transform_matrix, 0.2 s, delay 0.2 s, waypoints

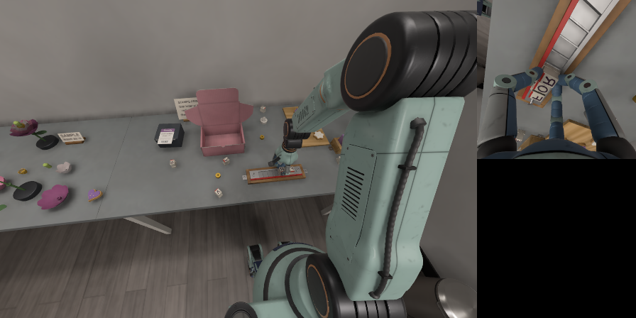R 392 -33 48, -2 -1 -100, 100 4 -2, 17, tips 0 -33 148, 7 5 146, -7 5 146. Base. Head -6 57. Camera 41 203 700, 54 -5 -84, -10 -100 0
matrix: -0.036 0.999 -0.019 0.392 0.999 0.036 -0.011 -0.033 -0.010 -0.019 -1.000 0.048; gripper: 0.017; thumb: 0.000 -0.033 0.148; index: 0.007 0.005 0.146; middle: -0.007 0.005 0.146
base: 0.000 0.000 0.000
head: -0.098 1.002

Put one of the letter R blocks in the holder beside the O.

matrix: -0.033 0.999 -0.016 0.393 0.999 0.032 -0.009 -0.033 -0.009 -0.016 -1.000 0.044; gripper: 0.002; thumb: 0.000 -0.031 0.147; index: 0.006 0.003 0.145; middle: -0.007 0.003 0.145
